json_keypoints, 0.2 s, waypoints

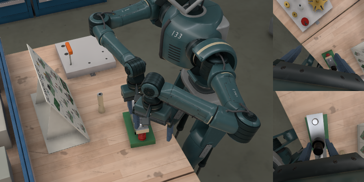R 309 123 121, -1 1 -100, 100 -6 -1, 46. L 338 360 243, -1 -2 -100, 66 -75 1, 110. Base. Camera 708 1308 1343, -24 -70 -67, -94 34 -3
{"right": {"points": [310.2, 122.5, 240.9, 276.0, 125.5, 121.2, 342.0, 121.5, 120.6]}, "left": {"points": [338.4, 362.2, 363.2, 380.5, 311.1, 243.9, 295.0, 409.1, 242.6]}, "base": [0.0, 0.0, 0.000]}

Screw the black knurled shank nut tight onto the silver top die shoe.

{"right": {"points": [309.8, 122.7, 240.3, 295.8, 124.5, 120.5, 321.8, 122.8, 120.2]}, "left": {"points": [338.1, 362.4, 364.2, 380.2, 311.0, 244.9, 295.3, 409.4, 243.5]}, "base": [-0.2, 0.4, 0.000]}
